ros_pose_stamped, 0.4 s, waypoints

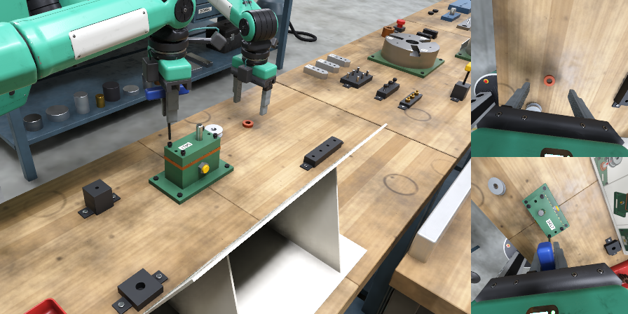R 570 106 175, 0 0 -100, 81 -59 0, 17. L 604 419 67, 0 0 -100, 97 -23 0, 80. Camera 985 -468 580, -34 74 -58, 88 46 7
right_pose: {position: {x: 0.5699, y: 0.1062, z: 0.1747}, orientation: {x: -0.891, y: -0.454, z: 0.002, w: 0.000}}
right_gripper: {position: 0.0174}
left_pose: {position: {x: 0.6041, y: 0.4189, z: 0.0667}, orientation: {x: 0.786, y: 0.619, z: 0.001, w: 0.002}}
left_gripper: {position: 0.0800}

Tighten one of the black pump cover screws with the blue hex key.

right_pose: {position: {x: 0.5698, y: 0.1059, z: 0.1620}, orientation: {x: -0.887, y: -0.461, z: 0.001, w: -0.001}}
right_gripper: {position: 0.0000}
left_pose: {position: {x: 0.6039, y: 0.4187, z: 0.0669}, orientation: {x: 0.786, y: 0.619, z: 0.001, w: 0.002}}
